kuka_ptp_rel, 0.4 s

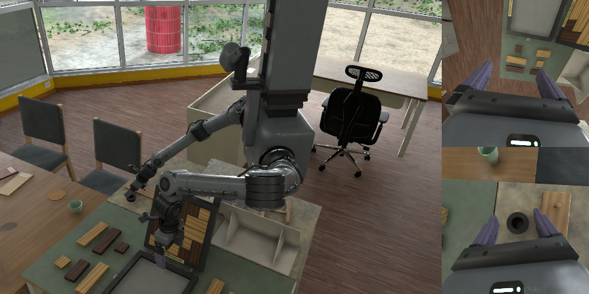R joints 40 37 -69 44 -14 -21 -89, 625 -464 69, 56 -21 -80, -35 -94 0, 74. L joints -37 129 32 117 -65 22 -72, 429 346 472, 0 0 -100, -60 -80 0, 94. Torso joints 692. Base. Camera 446 1136 1413, -17 -82 -55, -98 17 5

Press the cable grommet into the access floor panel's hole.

R: PTP_REL {A1 0.01, A2 -0.39, A3 -0.15, A4 -0.54, A5 0.21, A6 0.19, A7 -0.02}
